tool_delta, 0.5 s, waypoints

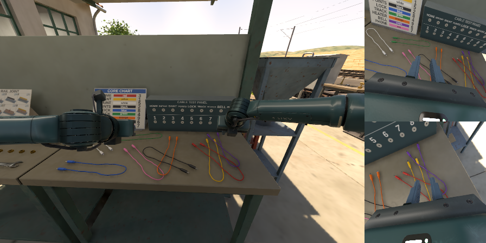R 209 299 506, 15 76 63, 98 -1 -22, 25. L -194 217 400, 0 47 88, 100 0 0, 26. Base. Camera 466, 0 43 90, 100 0 0

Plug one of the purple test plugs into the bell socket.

R500500501 L500500500 B634456531
